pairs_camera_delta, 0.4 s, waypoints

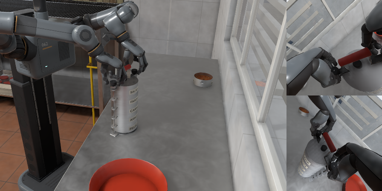R -123 -58 1147, -4 88 48, 100 1 6, 32, tips 16 22 124, 26 71 125, 6 71 125, -13 40 65. L -40 -114 1256, -4 88 47, -95 -18 26, 31, tips 17 -23 123, 26 -70 124, 6 -71 125, -13 -40 61. Base. Camera 764, 3 -88 -47

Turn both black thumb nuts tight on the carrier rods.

R: position x=+0 y=+0 z=+0 rotation rx=+0.3 ry=-6.5 rz=-3.6 grip=+1 thumb thumb_x=+0 thumb_y=+0 thumb_z=+0 index index_x=+0 index_y=+0 index_z=+0 middle middle_x=+0 middle_y=+0 middle_z=+0 ring ring_x=+0 ring_y=+0 ring_z=+2 | L: position x=+1 y=+0 z=+0 rotation rx=+1.3 ry=-21.3 rz=-12.0 grip=+1 thumb thumb_x=+0 thumb_y=+0 thumb_z=+0 index index_x=+0 index_y=-1 index_z=+1 middle middle_x=+0 middle_y=+0 middle_z=+0 ring ring_x=+0 ring_y=+0 ring_z=+5
